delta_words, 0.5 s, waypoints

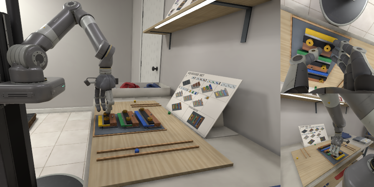R -165 256 733, 0 100 0, -53 0 85, 31, tips 0 -29 176, 30 26 178, 0 26 178, -30 26 178. Base. Camera 341, 1 23 97, 100 -4 0

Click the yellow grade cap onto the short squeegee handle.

R up 13 close 1t500500500i500500500m500500500r500500500 B500500500
